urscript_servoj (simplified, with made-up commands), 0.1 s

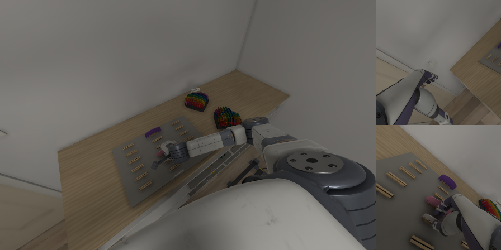R joints 45 38 -86 118 12 -76 78, 439 -77 51, 0 0 -100, 99 15 0, 14, tips 15 36 124, 21 66 125, 4 66 125, -10 41 67, -21 38 63. L joints -51 79 97 111 93 -99 10, 357 513 489, 0 0 -100, -100 0 0, 96, tips 15 12 123, 21 -106 124, 4 -106 125, -13 -107 122, -28 -104 102. Torso joints 831. Base. Head -26 50. Camera 119 -34 688, 57 -28 -77, -44 -90 0
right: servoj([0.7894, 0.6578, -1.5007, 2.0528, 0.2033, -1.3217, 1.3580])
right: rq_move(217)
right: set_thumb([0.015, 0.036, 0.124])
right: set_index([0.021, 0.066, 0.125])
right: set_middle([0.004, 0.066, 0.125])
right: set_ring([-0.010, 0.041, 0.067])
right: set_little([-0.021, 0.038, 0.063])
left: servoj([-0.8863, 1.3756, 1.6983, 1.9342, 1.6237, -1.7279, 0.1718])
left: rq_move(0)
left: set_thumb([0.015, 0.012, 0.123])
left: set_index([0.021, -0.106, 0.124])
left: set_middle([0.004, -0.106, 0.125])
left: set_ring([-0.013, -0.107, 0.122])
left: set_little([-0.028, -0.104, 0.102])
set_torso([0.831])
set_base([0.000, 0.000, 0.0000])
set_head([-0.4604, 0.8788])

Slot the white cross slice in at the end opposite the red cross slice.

right: rq_move(250)
right: set_thumb([0.016, 0.043, 0.123])
right: set_index([0.021, 0.058, 0.123])
right: set_middle([0.004, 0.062, 0.126])
right: set_ring([-0.011, 0.040, 0.067])
set_base([0.000, 0.000, -0.0002])
set_head([-0.4594, 0.8788])
